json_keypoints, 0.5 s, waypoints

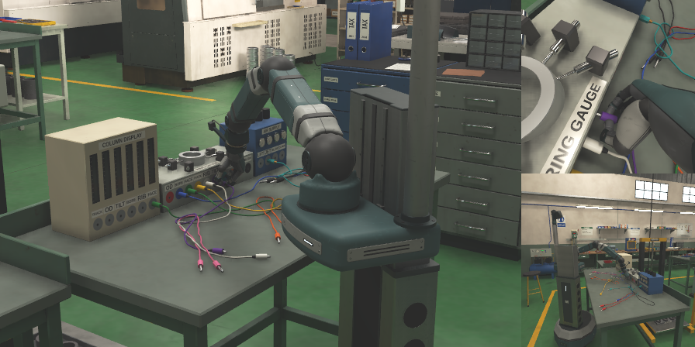R 83 -698 25, 57 -8 -82, -77 -41 -49, 0, tips 13 36 105, 19 56 108, 7 45 62. Base. Camera 834 1563 767, -35 -89 -28, -93 37 0
{"arm": {"points": [14.7, -688.0, 123.1, 90.7, -693.5, 29.9, 75.4, -701.7, 20.0], "thumb": [13.0, 35.8, 104.6], "index": [19.0, 55.7, 107.8], "middle": [6.5, 45.0, 62.1]}, "base": [0.0, 0.0, 0.000]}

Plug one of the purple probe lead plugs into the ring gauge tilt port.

{"arm": {"points": [9.9, -683.2, 123.2, 86.9, -686.4, 30.7, 71.3, -693.4, 20.2], "thumb": [19.0, 50.3, 96.7], "index": [22.7, 38.9, 96.8], "middle": [6.5, 46.0, 61.1]}}
